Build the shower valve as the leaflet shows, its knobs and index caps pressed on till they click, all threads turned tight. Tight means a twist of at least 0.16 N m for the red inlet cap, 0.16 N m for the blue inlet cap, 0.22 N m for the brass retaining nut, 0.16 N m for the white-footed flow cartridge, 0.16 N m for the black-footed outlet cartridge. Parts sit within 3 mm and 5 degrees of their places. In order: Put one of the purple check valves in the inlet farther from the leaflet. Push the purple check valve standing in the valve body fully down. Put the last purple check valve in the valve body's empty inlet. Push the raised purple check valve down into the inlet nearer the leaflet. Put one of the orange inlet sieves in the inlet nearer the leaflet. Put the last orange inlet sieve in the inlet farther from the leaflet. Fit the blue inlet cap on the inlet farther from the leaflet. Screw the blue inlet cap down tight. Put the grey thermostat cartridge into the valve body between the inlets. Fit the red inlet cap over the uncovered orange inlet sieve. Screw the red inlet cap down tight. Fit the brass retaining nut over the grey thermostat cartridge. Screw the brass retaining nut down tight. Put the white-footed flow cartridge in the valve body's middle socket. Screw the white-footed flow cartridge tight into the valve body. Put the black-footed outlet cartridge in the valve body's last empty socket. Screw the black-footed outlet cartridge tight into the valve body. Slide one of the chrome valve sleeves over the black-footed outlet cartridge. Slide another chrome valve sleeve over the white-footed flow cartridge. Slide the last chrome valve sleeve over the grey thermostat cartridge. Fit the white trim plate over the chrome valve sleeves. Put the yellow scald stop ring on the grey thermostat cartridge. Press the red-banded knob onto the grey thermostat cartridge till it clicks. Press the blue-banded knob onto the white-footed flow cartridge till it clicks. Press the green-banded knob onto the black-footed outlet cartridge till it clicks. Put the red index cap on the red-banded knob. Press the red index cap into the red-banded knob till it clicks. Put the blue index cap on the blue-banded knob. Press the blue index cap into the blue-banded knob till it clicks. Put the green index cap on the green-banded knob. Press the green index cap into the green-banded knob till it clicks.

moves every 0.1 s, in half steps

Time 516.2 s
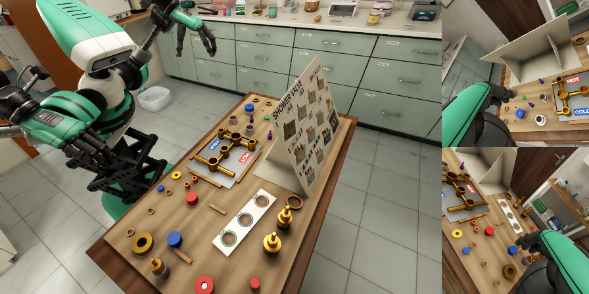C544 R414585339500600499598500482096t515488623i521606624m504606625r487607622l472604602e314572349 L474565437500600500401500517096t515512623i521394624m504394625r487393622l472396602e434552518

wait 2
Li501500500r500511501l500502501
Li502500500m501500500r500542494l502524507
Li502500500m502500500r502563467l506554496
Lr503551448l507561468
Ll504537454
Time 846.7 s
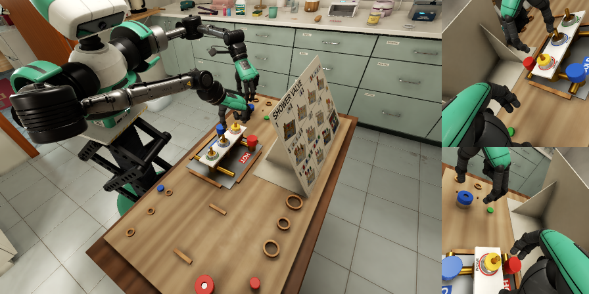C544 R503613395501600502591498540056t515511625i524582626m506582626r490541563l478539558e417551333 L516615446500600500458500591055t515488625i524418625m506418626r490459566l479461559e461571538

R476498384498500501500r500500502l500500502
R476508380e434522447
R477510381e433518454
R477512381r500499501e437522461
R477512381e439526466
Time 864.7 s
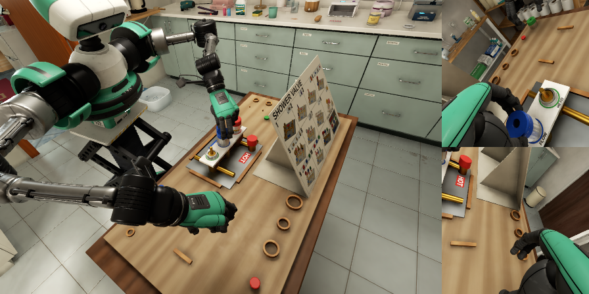C544 R484616307500600499591500541057t515511625i524582625m506583626r490540566l478539560e382565313 L493616391500600499458501591035t512479624i525430625m507428625r490457556l478458551e480568499

L498532505
L500540504
L501540506t508451476
L501534506
L502522504
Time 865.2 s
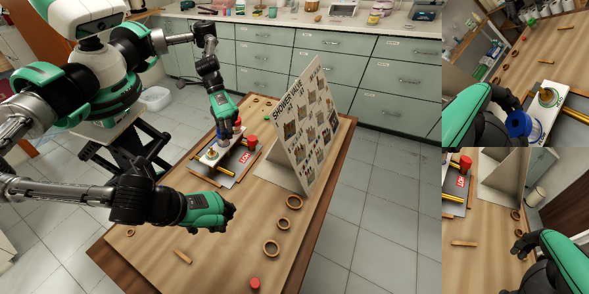C544 R484616307500600499591500541057t515511625i524582625m506583626r490540566l478539560e382565313 L493617391501600497458503591035t513479624i525430625m506428625r490457556l478458551e479569499

L501510502
L501506502
L501504502
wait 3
L500500500500500500500
hold
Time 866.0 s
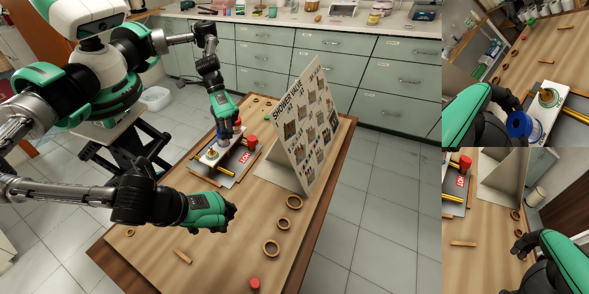C544 R484616307500600499591500541057t515511625i524582625m506583626r490540566l478539560e382565313 L493616391501600498458502591035t513479624i525430625m506429625r490457556l478458551e480569499

hold
hold
R504506478500510500500 L501502502t506456481i496521493m499523491
R512514453500522500500 L501504502503500501500t502480495i498509498m500510497
R518520430500536500500 Lt500501500i500499500m500501500
R523524414500544500500 L501506502503498501500t500501500m500499500
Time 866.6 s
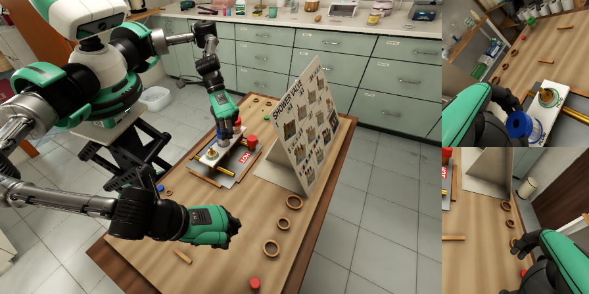C544 R486618298500600499596500527057t515511625i524582625m506583626r490540566l478539560e384565313 L493617391500600499458501591037t513481624i525430625m507428625r490457556l478458551e480569499

R523528402500550500500 Lt500501500i500498500m500498500
R524530399500552500500 L499500503t500501500i500498500m500498500
R524530404497548499500e549504515 L498476501t500504500i500496500m500496500
R523528414497544499500 L500450504t501508500i499490500m500490500r500502504l500500503
R515526434497534499500 L510436528t502505500r500501504l501502505
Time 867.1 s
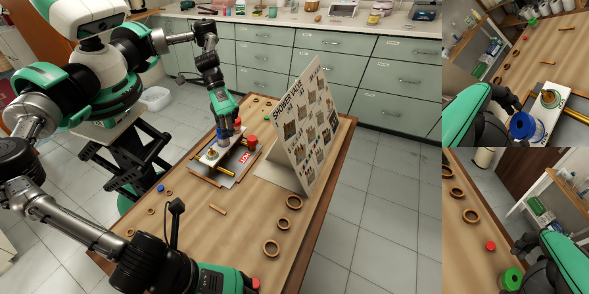C544 R492626273499600499599501483057t515511625i524582625m506583626r490540566l478539560e396568316 L493612391500600500457500590048t513486624i525423625m507422625r490458557l478458552e479567499

R509528457497522499500 L522440559t502502500i499496500m500496500r500503505l500501503
R507516478497512499500 L531464585t501499500i499501500m500502500r500501506l501502505
L535488601m500504500e475502585
L538508608t500499500e468508589
L538516607m500501500l500500502e463516585
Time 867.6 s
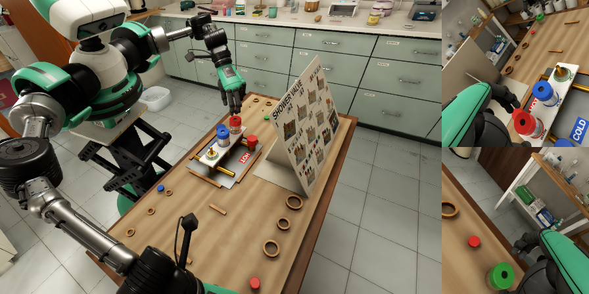C544 R493630267499600499596500473057t515511625i524582625m506583626r490540566l478539560e401570318 L500604411500600499457501590053t515487624i524420625m507420625r490460565l479461558e474566518

L537524605503502501500r500500501l500500501e459518578
L537530600e458516567
L530538579
L521544557
L510530528
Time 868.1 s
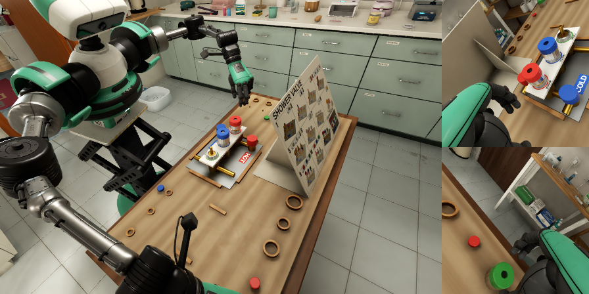C544 R493630267500600498596500473057t515511625i524582625m506583626r490540566l478539560e401570318 L510614437500600500458500591052t515487624i524420625m507420625r490460566l479461560e464571535

hold
L499500498
hold
R498502501
R497520499502500499500
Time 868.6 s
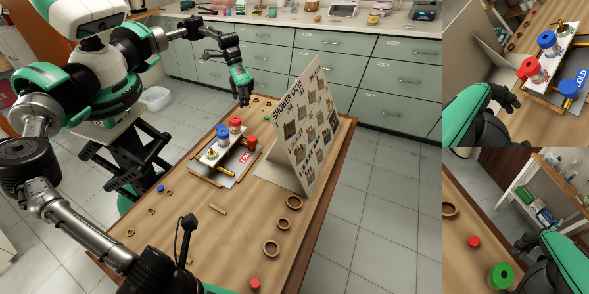C544 R493630267500600498596500473057t515511625i524582625m506583626r490540566l478539560e401570318 L510615438500600500458500591052t515487624i524420625m507420625r490460566l479461560e464571535

R497538499503500501500 L500500500
R497538499 L500500500
R499526498
R498514501
hold
